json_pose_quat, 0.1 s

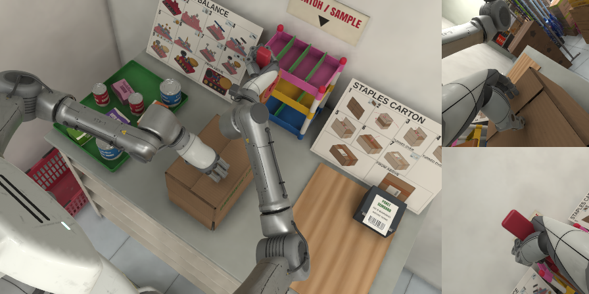R 808 36 1273, 69 72 9, 71 -70 13, 0, tips 23 65 111, 21 41 77, 6 37 75, -10 33 72. L 528 4 1032, 31 -11 -95, 8 99 -9, 51, tips 13 -17 134, 25 -84 135, 7 -84 135, -11 -84 131. Base. Camera 79 -226 2024, 46 21 -86, 50 -86 6
{"right": {"position": [0.808, 0.036, 1.273], "rotation": [0.242, -0.603, -0.305, -0.697], "gripper": 0.000, "thumb": [0.023, 0.065, 0.111], "index": [0.021, 0.041, 0.077], "middle": [0.006, 0.037, 0.075], "ring": [-0.010, 0.033, 0.072]}, "left": {"position": [0.528, 0.004, 1.032], "rotation": [0.157, 0.034, 0.986, -0.051], "gripper": 0.051, "thumb": [0.013, -0.017, 0.134], "index": [0.025, -0.084, 0.135], "middle": [0.007, -0.084, 0.135], "ring": [-0.011, -0.084, 0.131]}, "base": [0.000, 0.000, 0.000]}

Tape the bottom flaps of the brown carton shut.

{"right": {"position": [0.808, 0.038, 1.250], "rotation": [0.241, -0.605, -0.307, -0.694], "thumb": [0.025, 0.071, 0.105], "index": [0.024, 0.053, 0.058], "middle": [0.008, 0.048, 0.065], "ring": [-0.008, 0.043, 0.054]}, "left": {"position": [0.529, 0.006, 1.026], "rotation": [0.156, 0.033, 0.986, -0.048], "gripper": 0.054, "thumb": [0.012, -0.013, 0.134], "index": [0.025, -0.083, 0.135], "middle": [0.006, -0.084, 0.135]}}
